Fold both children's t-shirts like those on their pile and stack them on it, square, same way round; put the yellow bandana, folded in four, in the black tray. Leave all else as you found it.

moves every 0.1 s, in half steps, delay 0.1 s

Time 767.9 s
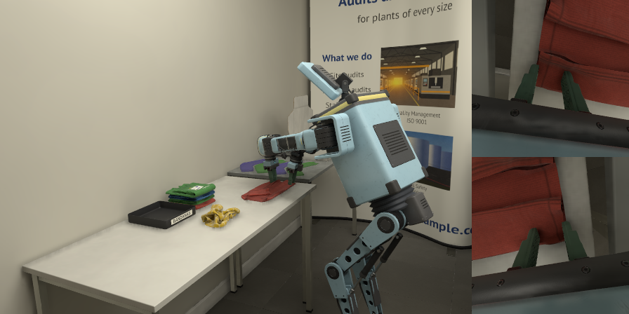C511 R572651813482598510551500586035e645588851 L547650827509599495450500414032e542585754

L500506500500500500497
R500504502500500500497
L500506500498500500497
R500504500500500498497
L500506498500502500497
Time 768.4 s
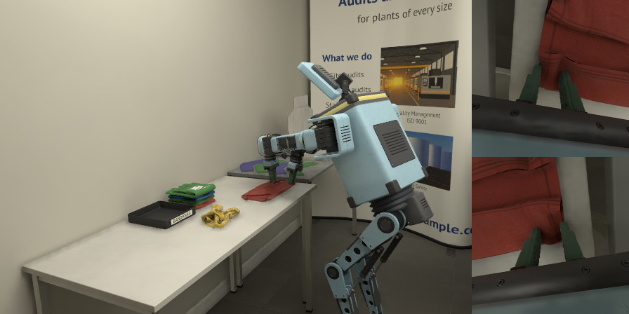C511 R572651813482598511551500586027e645588851 L547650827509599495450500414027e542584754

R498504500500500500497 L500506498
L500506498500500500497
R500504500500500500497
L500506500498500500497
R500504500500500500497
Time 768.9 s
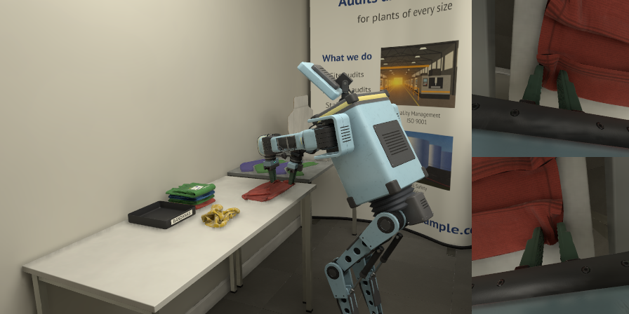C511 R571651813482598511551500586021e645588851 L547650827509599495449500414019e542584754

L500506500500500500497
R500504502500500500497
L500506498500500500497
R500504500500500500497
L500506500500500498497
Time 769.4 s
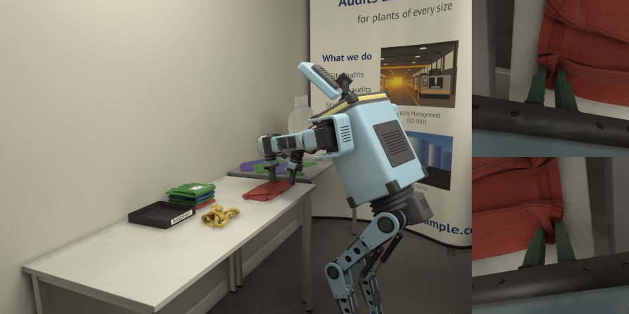C511 R572651813482598511551500586013e645588851 L547650827509600495449500414014e541584754

R500504500500500500497
L500506500498500500497
R500504502500500498497
L502506500500500500497
R498504500500500500497
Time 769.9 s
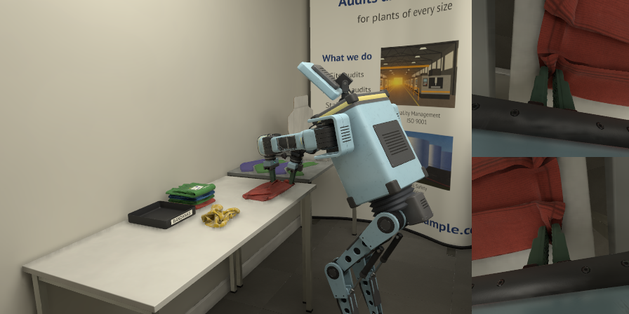C511 R572651813482598511551500586007e644588851 L547650827509599495449500414005e542584754

hold
R500504500
hold
hold
R500494498500500500507 L499494496
R497482496 L497482494
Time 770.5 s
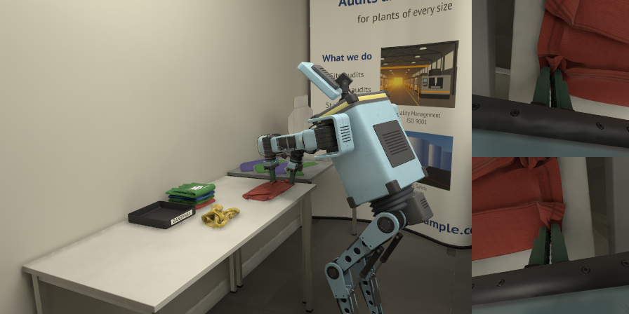C511 R572650813482598511551500586005e644588851 L547649826509599495449500414004e541584753

R495466493 L495468493
R492456489e486472500 L492458489
R492454485 L490454485
R491456483 L489456484
R489456482 L489456482
